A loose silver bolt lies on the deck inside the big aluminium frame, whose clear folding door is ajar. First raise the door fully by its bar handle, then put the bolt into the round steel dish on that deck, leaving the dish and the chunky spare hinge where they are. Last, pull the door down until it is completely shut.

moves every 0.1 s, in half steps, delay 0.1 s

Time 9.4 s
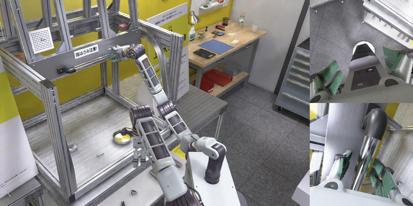C535 R448706677433541562530591472062e536765613 L498733480501600500497500600112e539700390

hold
R506494495
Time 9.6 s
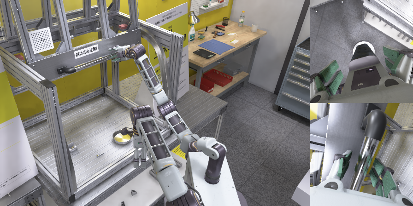C535 R449706677433541563529591472062e536765613 L499733480501600500497500600112e539700390

R517488484
R533478468
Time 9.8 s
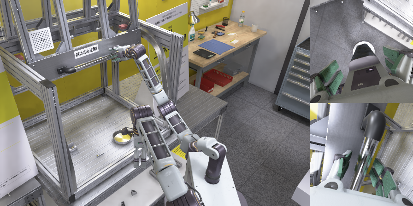C535 R449705677433541563530591472062e536765614 L499733480501600500497501600112e539700390

R548470455
R557474444499500499500
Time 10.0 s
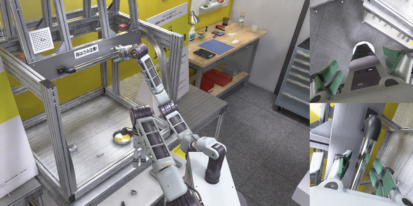C535 R453703673433540563529591472062e538766614 L498733480501600499497501600112e539700390

R551506441493500493500
R537544440489500488500
